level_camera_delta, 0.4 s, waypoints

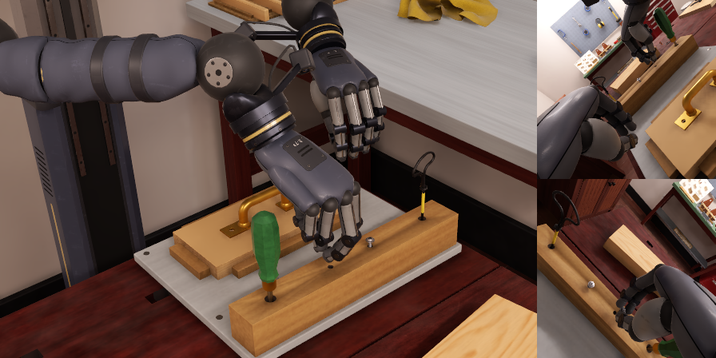R 30 542 765, 0 100 0, 79 0 -62, 3, tips 16 39 123, 23 58 125, 6 56 125, -10 41 58, -21 41 53. L 64 542 980, 11 93 -36, -27 38 89, 2, tips 15 -38 124, 21 -55 125, 4 -55 125, -12 -56 121, -28 -58 109. Base. Camera 617, -3 51 86, 100 6 0

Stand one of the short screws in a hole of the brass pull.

R500486499500500500498t500503499i500498499m500499499r499501499l501499500 L500501500500500500499t500500500i500501500m500500500r500500500l500499500 B500500500
